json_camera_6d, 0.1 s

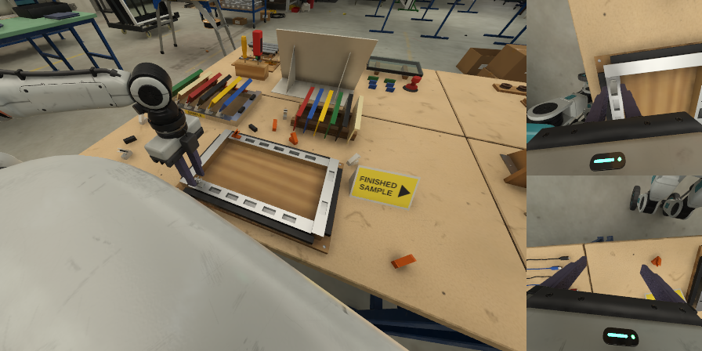R 470 200 233, 0 62 79, -82 -45 35, 128. L -197 4 512, 0 62 78, 37 -73 58, 29. Base. Head 35 52. Camera 475, 0 -62 -79
{"right": {"position": [0.470, 0.200, 0.233], "rotation": [-0.572, 0.644, -0.508, -0.820, -0.450, 0.354], "gripper": 0.128}, "left": {"position": [-0.197, 0.004, 0.512], "rotation": [-0.929, -0.291, 0.227, 0.369, -0.726, 0.581], "gripper": 0.029}, "base": [0.000, 0.000, 0.000], "head": [0.609, 0.904]}

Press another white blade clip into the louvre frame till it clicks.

{"right": {"position": [0.470, 0.200, 0.233], "rotation": [-0.572, 0.644, -0.508, -0.820, -0.450, 0.354], "gripper": 0.128}, "left": {"position": [-0.212, -0.029, 0.510], "rotation": [-0.890, -0.359, 0.282, 0.456, -0.695, 0.556], "gripper": 0.038}, "base": [0.000, 0.000, 0.000], "head": [0.609, 0.904]}
